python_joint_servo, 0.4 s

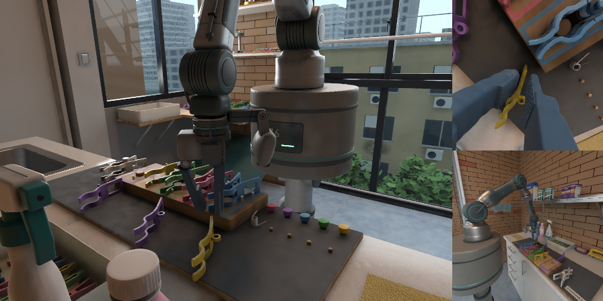R joints -8 51 105 0 24 -30, 561 71 78, 0 0 -100, -61 79 0, 15. Torso joints 411. Base. Camera 967 414 347, -76 -58 -28, -60 80 -3
arm.servo_j([-0.133, 0.886, 1.825, -0.003, 0.425, -0.519])
arm.gripper.move(0.015)
torso.move(0.411)
base.move(0.000, 0.000, 0.000)

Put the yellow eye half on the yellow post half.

arm.servo_j([-0.130, 0.892, 1.825, -0.003, 0.420, -0.523])
